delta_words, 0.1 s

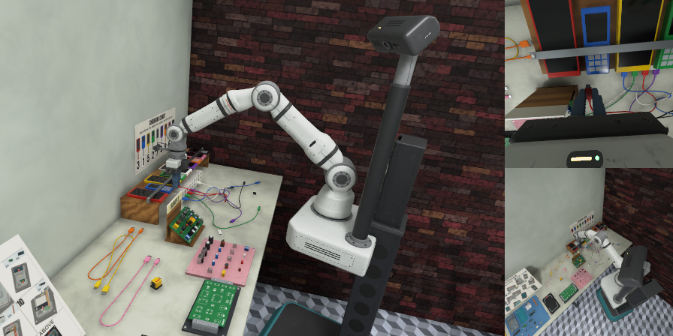R -243 605 1250, 2 100 0, 17 0 99, 11. Base. Camera 1549, 4 37 93, 99 -12 0

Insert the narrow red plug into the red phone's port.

R left 5 down 24 near 37 tipaway 0 close 11 B500500500
